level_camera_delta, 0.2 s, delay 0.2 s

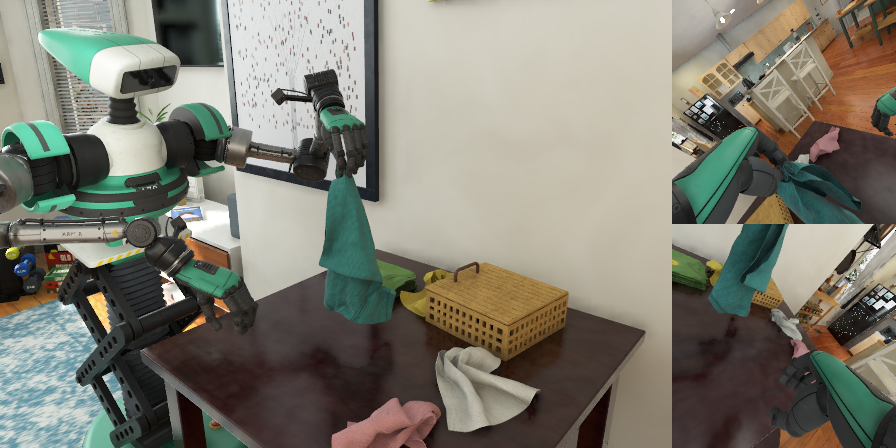R -205 464 842, 11 99 2, 99 -11 -6, 35, tips 15 23 124, 21 73 125, 4 74 125, -13 73 122, -27 75 109. L 2 232 1026, 9 96 -25, -32 26 91, 0, tips 6 -53 118, 18 -54 124, 3 -63 128, -13 -52 122, -28 -54 109. Camera 1352, -1 32 95, 100 3 0

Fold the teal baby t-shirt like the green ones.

R516496518515515491500t500498500i500498500m500498500r500500500l500500500 L498505500500492500500t514479487i501517492m501516492r500500500
